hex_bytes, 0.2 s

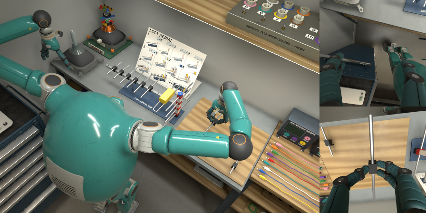R 342 1006 719, -1 100 1, -77 -2 63, 15, tips 0 -16 145, 12 16 146, -12 16 146. L -458 852 930, 0 100 0, 89 0 -46, 126, tips 0 75 145, 12 -74 147, -12 -74 147. Base. Camera 1186, 5 78 62, 100 -6 0

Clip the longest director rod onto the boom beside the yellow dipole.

805A4C71680380C7D8FF8800800800800800800800800800800800800800800800000800800800800800800800800800800800800
